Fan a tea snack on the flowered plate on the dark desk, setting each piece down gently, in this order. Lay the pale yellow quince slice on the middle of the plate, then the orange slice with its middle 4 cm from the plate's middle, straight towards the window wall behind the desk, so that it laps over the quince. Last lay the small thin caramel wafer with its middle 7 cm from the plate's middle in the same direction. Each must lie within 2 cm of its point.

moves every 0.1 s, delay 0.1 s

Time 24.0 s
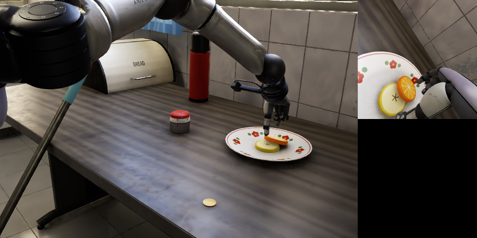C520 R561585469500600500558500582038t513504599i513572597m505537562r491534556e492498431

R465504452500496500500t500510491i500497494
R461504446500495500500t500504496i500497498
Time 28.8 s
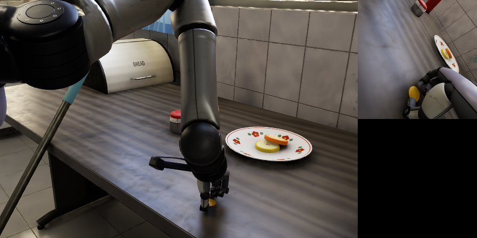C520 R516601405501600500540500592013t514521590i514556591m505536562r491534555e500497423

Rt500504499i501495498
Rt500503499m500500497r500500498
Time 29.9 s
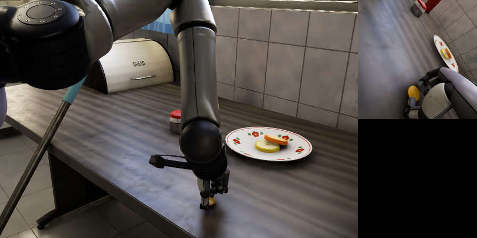C520 R516599405500600500540500591013t514521591i515556591m505537554r491535549e498494424

R517471524500505500500
R527477537500507500500
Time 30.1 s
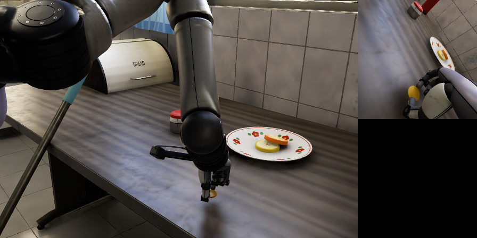C520 R517594407500600500542500591013t514521591i515556591m505537554r491535549e494489425

R534486547501509500500
R539493553501509499500
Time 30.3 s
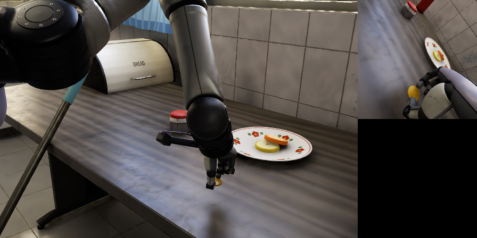C520 R522590413500600500546500589013t514521591i515556591m505537554r491535549e490486426

R540496555501510499500
R541497556500510499500
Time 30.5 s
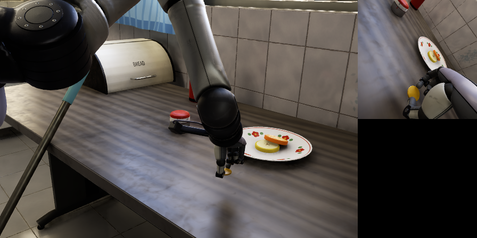C520 R528590422500600500550500587013t514521591i515556591m505537554r491535549e488484427

R540498556500510499500
R541498556500509499500
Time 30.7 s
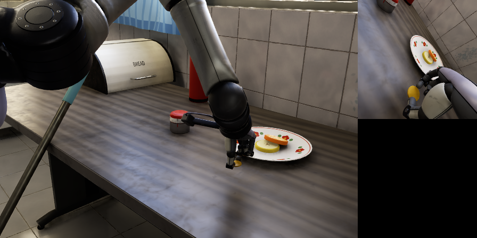C520 R535589431500600500555500583013t514521591i515556591m505537554r491535549e487484427

R541498556501509499500
R541498556501509500500
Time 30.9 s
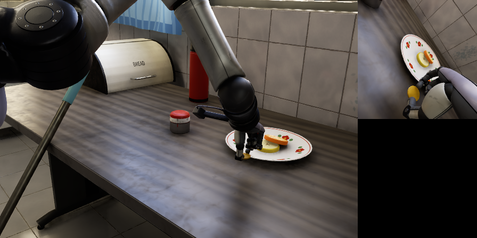C520 R542589440500600500559500581013t514521591i515556591m505537554r491535549e489485427

R540498556501510500500
R540498555501510499500e524517491
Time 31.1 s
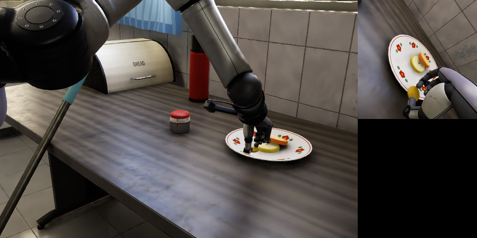C520 R548589449500600500563500578013t514521591i515556591m505537554r491535549e492487425

R541497554501510499500e523525495
R542496552501509498500e512536507
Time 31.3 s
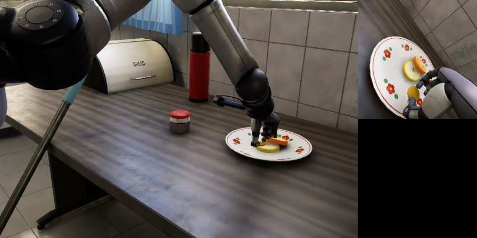C520 R555589458500600500567500574013t514521591i515556591m505537554r491535549e496490424

R541495551501509498500
R537497548501509498500
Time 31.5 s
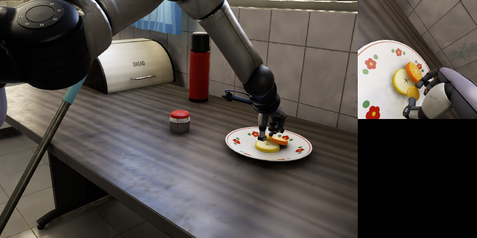C520 R562589467500600501571499570013t514521591i515556591m505537554r491535549e497497427

R531500544501508499500
R524505538500506500500
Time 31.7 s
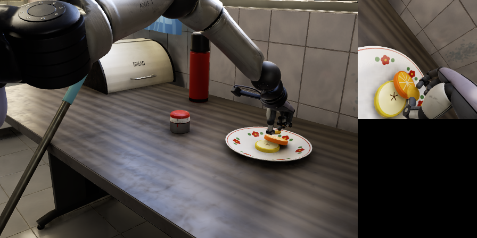C520 R569588474502600501575498567013t514521591i515556591m505537554r491535549e495508430

R516510527500505500500
R508513517
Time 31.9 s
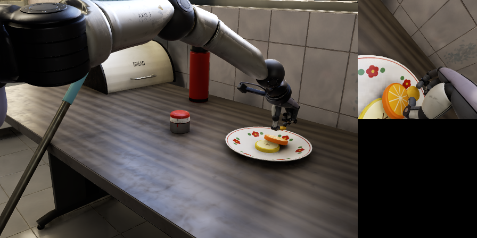C520 R573589481502600501577498564013t514521591i515556591m505537554r491535549e496518430

hold
hold
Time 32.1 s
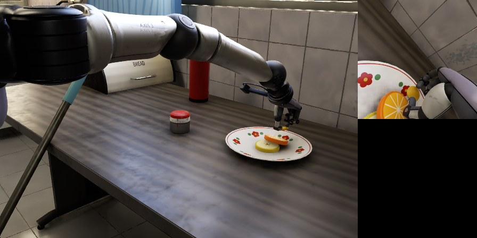C520 R575591483502600501578498563013t514521591i515556591m505537554r491535549e498524429

hold
hold
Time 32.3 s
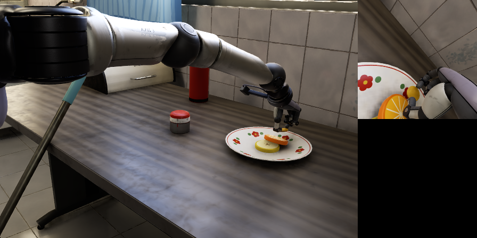C520 R575592484502600501578498562013t514521591i515556591m505537554r491535549e498524428

hold
hold
hold
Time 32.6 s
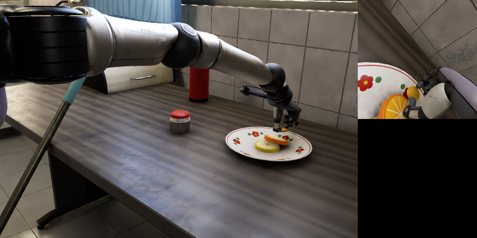C520 R575592484502600501578498562013t514521591i515556591m505537554r491535549e498524428

hold
R498498498
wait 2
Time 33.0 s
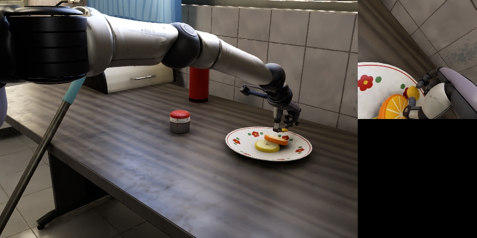C520 R575592484502600501578498562013t514521591i515556591m505537554r491535549e498524429

R499499499
hold
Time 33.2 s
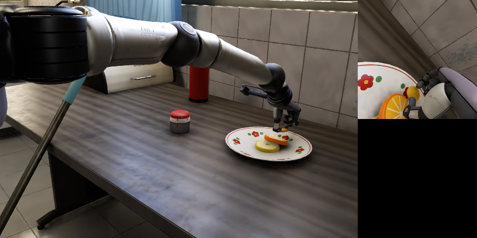C520 R574592484502600501578498562013t514521591i515556591m505537554r491535549e498524429

hold
R499502499
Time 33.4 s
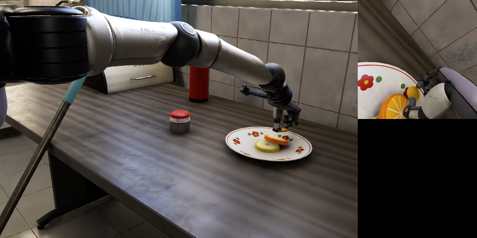C520 R575592484502600501578498562013t514521591i515556591m505537554r491535549e498524429

R499506499
R499508499
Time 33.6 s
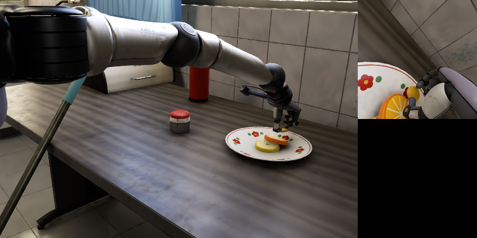C520 R575593484502600501578498562013t514521591i515556591m505537554r491535549e498525428

R499508499
R499506499
